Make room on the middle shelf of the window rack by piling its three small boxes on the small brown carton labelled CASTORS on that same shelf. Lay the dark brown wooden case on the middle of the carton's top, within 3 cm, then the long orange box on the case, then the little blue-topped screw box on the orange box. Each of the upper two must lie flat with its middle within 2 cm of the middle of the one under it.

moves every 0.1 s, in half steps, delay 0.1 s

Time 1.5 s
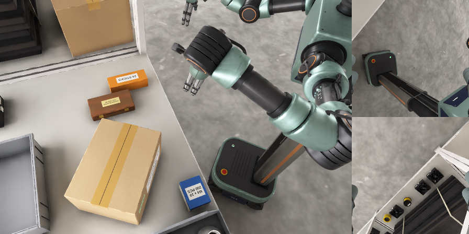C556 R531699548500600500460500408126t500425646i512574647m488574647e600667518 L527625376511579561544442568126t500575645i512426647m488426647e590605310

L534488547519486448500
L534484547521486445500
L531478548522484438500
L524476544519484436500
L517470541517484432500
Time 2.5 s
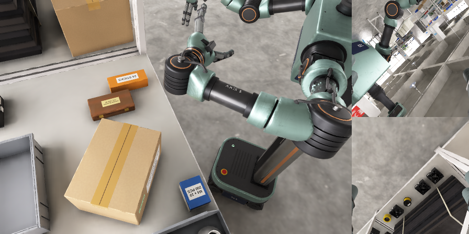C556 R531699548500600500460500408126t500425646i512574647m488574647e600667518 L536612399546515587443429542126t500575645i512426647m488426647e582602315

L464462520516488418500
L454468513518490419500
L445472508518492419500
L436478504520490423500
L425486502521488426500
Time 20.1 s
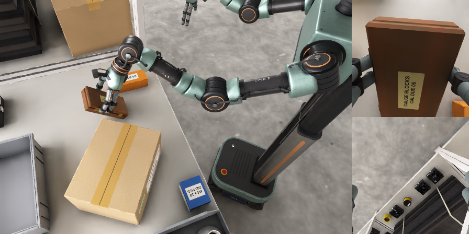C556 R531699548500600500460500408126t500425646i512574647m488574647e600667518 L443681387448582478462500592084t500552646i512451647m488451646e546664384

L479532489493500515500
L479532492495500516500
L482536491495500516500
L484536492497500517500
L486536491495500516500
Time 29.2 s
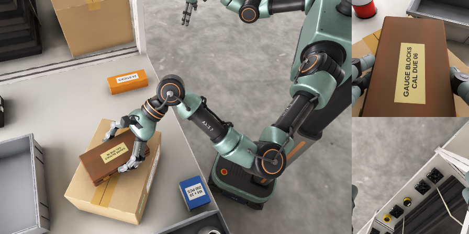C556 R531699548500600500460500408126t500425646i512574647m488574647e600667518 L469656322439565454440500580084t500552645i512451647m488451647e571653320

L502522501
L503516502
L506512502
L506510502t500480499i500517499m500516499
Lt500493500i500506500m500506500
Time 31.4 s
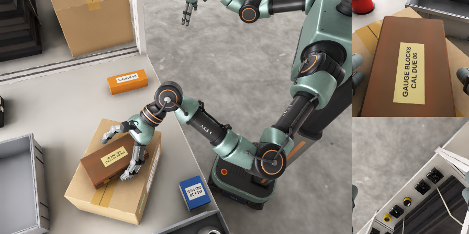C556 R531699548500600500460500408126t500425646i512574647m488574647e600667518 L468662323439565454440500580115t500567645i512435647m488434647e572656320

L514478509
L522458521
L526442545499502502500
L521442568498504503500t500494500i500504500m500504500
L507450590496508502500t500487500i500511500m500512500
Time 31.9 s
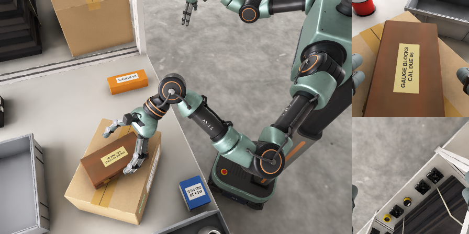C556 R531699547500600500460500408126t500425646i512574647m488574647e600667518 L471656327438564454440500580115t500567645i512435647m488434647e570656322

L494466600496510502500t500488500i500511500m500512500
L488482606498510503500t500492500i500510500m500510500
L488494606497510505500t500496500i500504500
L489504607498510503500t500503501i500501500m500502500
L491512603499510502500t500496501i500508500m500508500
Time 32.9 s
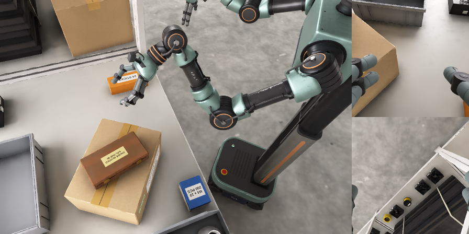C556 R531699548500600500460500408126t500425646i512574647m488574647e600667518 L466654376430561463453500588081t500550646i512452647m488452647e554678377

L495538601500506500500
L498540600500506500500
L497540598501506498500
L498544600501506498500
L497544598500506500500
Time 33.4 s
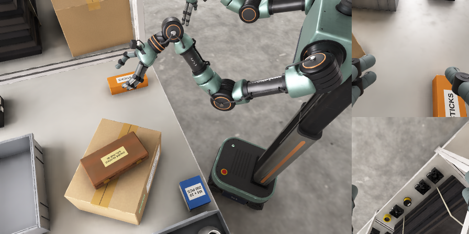C556 R531699548500600500460500408126t500425646i512574647m488574647e600667518 L463665405429562468459500591085t500552645i512450647m488449647e560682400

L498546589500506500500
L498548579
L499544554
L502536527501502498500
L504522509
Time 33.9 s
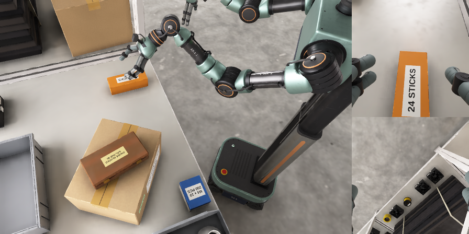C556 R531699548500600500460500408126t500425646i512574647m488574647e600667518 L462677426428562470462501592085t500552645i512450647m488449647e566681414

L503506499502502501500
hold
hold
hold
hold
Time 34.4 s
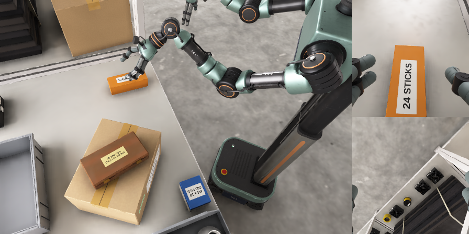C556 R531699548500600500460500408126t500425646i512574647m488574647e600667518 L462680428428563471463500593085t500552645i512450647m488449647e567682414

L501498498
L499498497
hold
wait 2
L504514498
L505534496
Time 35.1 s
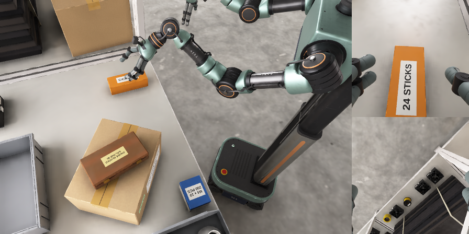C556 R531699548500600500460500408126t500425646i512574647m488574647e600667518 L461680427428563471463500593085t500552645i512450647m488449647e567682414

L505556496
L504562498t500495500i500503500m500504500
L504558498t500494500i500504500m500505500
L504542498i500504500m500505500
L504534498i500504500m500505500
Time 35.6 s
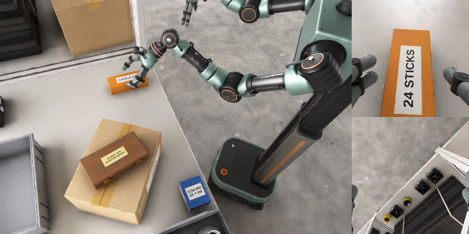C556 R531699548500600500460500408126t500425646i512574647m488574647e600667518 L462693427428563471463500593079t500548645i512452647m488452647e571687412

L503524499i500505500m500505500
L503514499t500499500m500505500
Lt500497500i500505500m500505500
Lt500495500i500505500m500505500
L503496499t500495500i500505500m500505500
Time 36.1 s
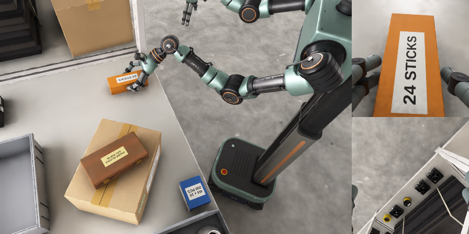C556 R531699548500600500460500408126t500425646i512574647m488574647e600667518 L462699427428563471463500593070t500545645i512458647m488459647e572689411

Lt500495500i500505500m500505500
Lt500495500i500505500m500505500
Lt500495500i500505500m500500499
L503496499t500499501i500505500m500499500
Lt500497500i500502500m500503500
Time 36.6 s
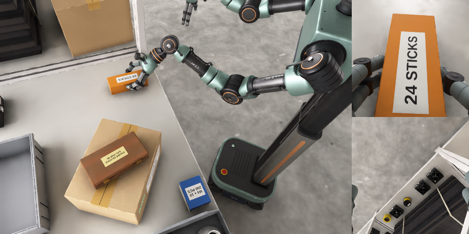C556 R531699548500600500460500408126t500425646i512574647m488574647e600667518 L462699427428563471463500593058t500539645i512464647m488463646e572689411

Lt500492499i500506499m500508500
Lt500486498i500510498m500511499
Lt500486497i500511497m500510498
Lt500485497i500512498m500511498
hold
L504492498
L502474497m500511498
L502450494
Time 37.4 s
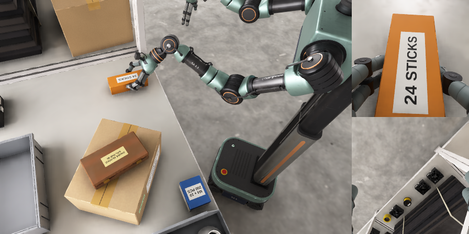C556 R531699548500600500460500408126t500425646i512574647m488574647e600667518 L462699427428563471463500593054t500537645i512465647m488465647e572689411

L502422478500498500500
L505408458
L504406434500496500500
L503418417500494500500
L502426404499492502500
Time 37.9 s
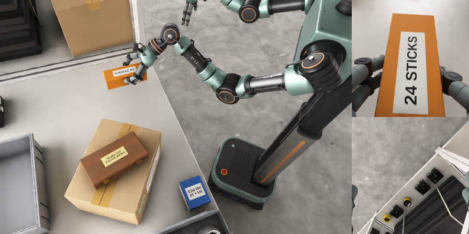C556 R531699548500600500460500408126t500425646i512574647m488574647e600667518 L462680418429563470461500592054t500537645i512465647m488465647e567685409

L502430400499492502500
L503434398500494500500
L505436399500494500500
L506440400499492502500
L506440397499492502500
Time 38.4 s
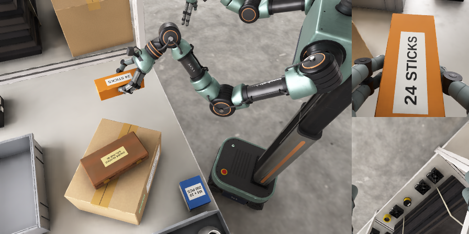C556 R531699548500600500460500408126t500425646i512574647m488574647e600667518 L462663392430563466456500590054t500537645i512465647m488465647e558682391

L507444396499492502500
L507448396500492500500
L509452392500490500500
L511456393500490500500
L513462393500492500500
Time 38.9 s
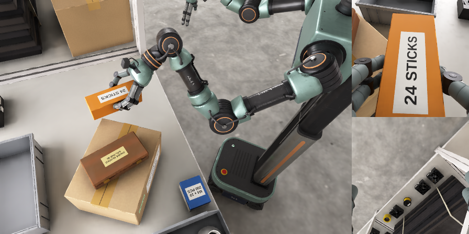C556 R531699548500600500460500408126t500425646i512574647m488574647e600667518 L463652368432562461450500587054t500537645i512465647m488465647e552674368

L514466391500492500500
L516470389500490500500
L517476390500490500500
L517482390500490500500
L517488397500492500500
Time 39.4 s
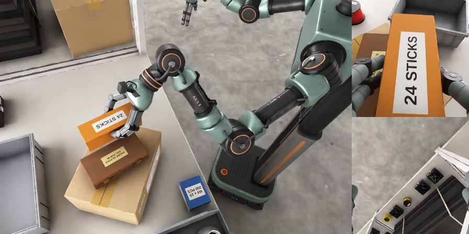C556 R531699548500600500460500408126t500425646i512574647m488574647e600667518 L466644336436563455443500582054t500537645i512465647m488465647e556663342

L514502426
L512512455500496500500
L507510481
hold
L505496503
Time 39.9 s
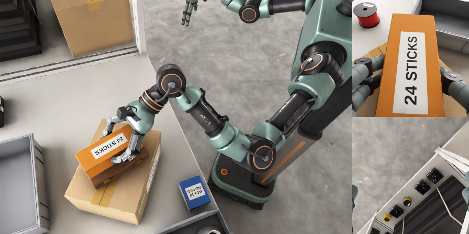C556 R531699547500600500460500408126t500425646i512574647m488574647e600667518 L468646322438563453439500580054t500537645i512465647m488465647e565655326

hold
L507498500
L508508503
L507520504
L507522504
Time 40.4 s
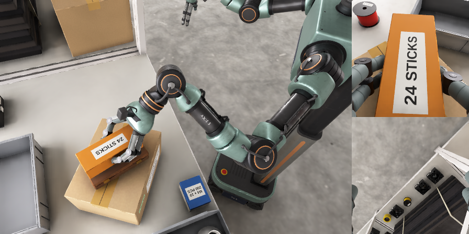C556 R531699548500600500460500408126t500425646i512574647m488574647e600667518 L468648322438563453439500580054t500537645i512465647m488465647e566655325

L506518502
L506514502
L506512502t500489498i500509499m500509499
L506506502t500496500i500503500m500503500
L506500502t500501500i500499500m500499500
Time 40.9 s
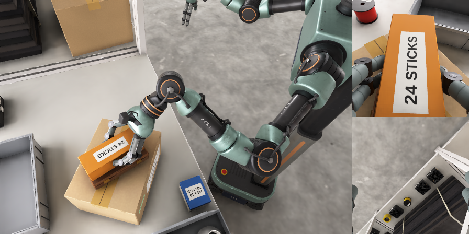C556 R531699548500600500460500408126t500425646i512574647m488574647e600667518 L468653322438563453439500580055t500537645i512465647m488465647e569655323

Lt500502500i500498500m500498500
Lt500503500i500497500m500497500
Lt500504500i500496500m500496500
Lt500511500i500488500m500488500
Lt500511500i500487500m500487500
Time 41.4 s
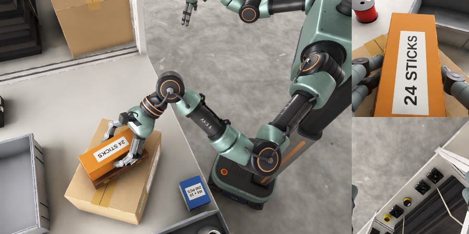C556 R531699548500600500460500408126t500425646i512574647m488574647e600667518 L468653322438563453439500580062t500541646i512462647m488462647e568655323

hold
hold
L504496500
L506494502t500504500i500497500m500497500
L515478507t500506500i500495500m500495500
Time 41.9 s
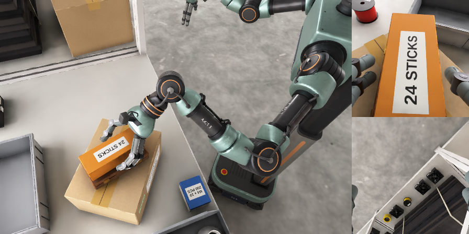C556 R531699548500600500460500408126t500425646i512574647m488574647e600667518 L468653323438563453439500580085t500551646i512449647m488449647e568655323

L525458513499500502500t500505500
L531436515497500508500
L531428515496500514500
L519436519494504520500
L503450528493510526500
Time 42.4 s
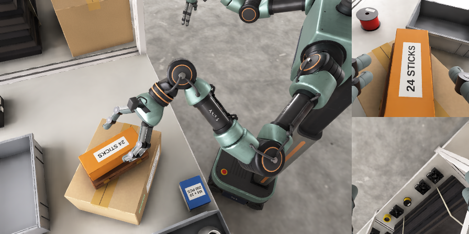C556 R531699548500600500460500408126t500425646i512574647m488574647e600667518 L473640326434558452440498580095t500557646i512445647m488445647e569651321

L486472545495520527500
L475486562496526526500
L471496572498530522500
L469502575498532522500
L471508572499534521500
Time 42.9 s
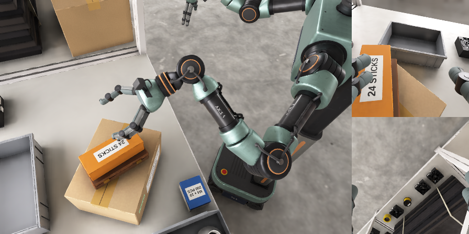C556 R531699548500600500460500408126t500425646i512574647m488574647e600667518 L467635340415540465458490590095t500557646i512445647m488445647e572650318

L475512569498534518500
L480516565498534518500
L482522562498534518500
L485530557498534518500
L487532551497534517500
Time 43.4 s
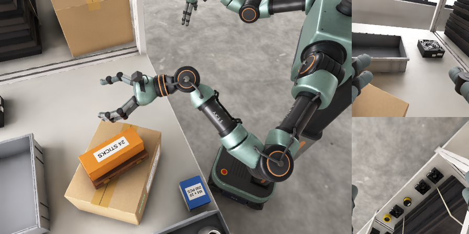C556 R531699548500600500460500408126t500425646i512574647m488574647e600667518 L459639357403524491488487598095t500557646i512445647m488445647e574653317

L492536547497534517500
L494536543498536515500
L500534538499534513500
L503532533497532512500
L506526525498524511500
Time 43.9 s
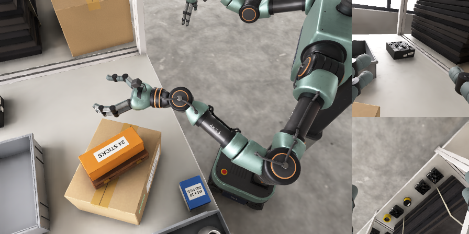C556 R531699548500600500460500408126t500425646i512574647m488574647e600667518 L456649369403512520519490598095t500557646i512445647m488445647e579653314

L506516516497516508500
L506506509500510504500
hold
L507496500
hold
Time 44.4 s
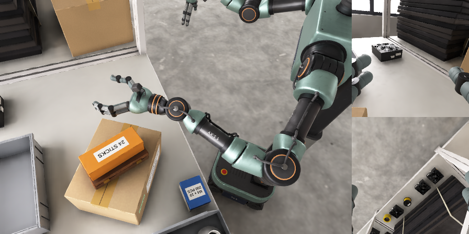C556 R531699548500600500460500408126t500425646i512574647m488574647e600667518 L456652373405508530530492595095t500557646i512445647m488445647e580655314

hold
L507494500496500502500
L508490503490504505500
L513482506481508512500
L517474511469510519500
L520468517456514524500
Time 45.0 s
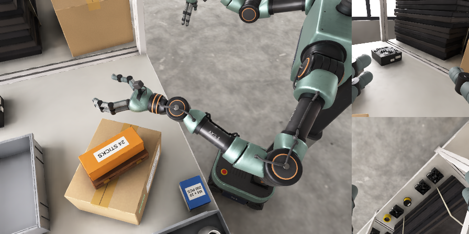C556 R531699548500600500460500408126t500425646i512574647m488574647e600667518 L456651373406506532532500595095t500557646i512445647m488445647e580653314

L524466525447520528500
L531466536438526534500
L540470549428534540500
L550482560421538540500
L559498568412544542500
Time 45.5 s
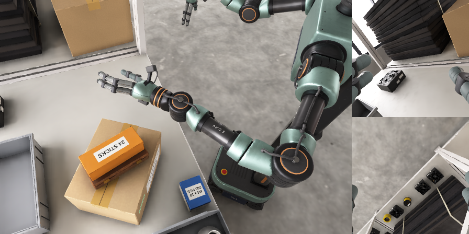C556 R531699548500600500460500408126t500425646i512574647m488574647e600667518 L463643383414502551542559569095t500557646i512445647m488445647e581642311

L568516572407552543500
L577536570403558541500
L585556563399564540500
L592574549399570536500
L593586528403574531500
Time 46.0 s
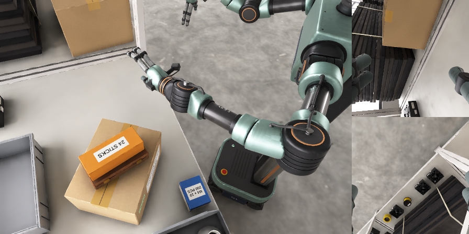C556 R531699548500600500460500408126t500425646i512574647m488574647e600667518 L478650400439527574527595488095t500557646i512445647m488445647e578618312

L596594506403578526500
L595596484403580522500
L587588463409578516500
L581580447413578511500
L569566435420574504500
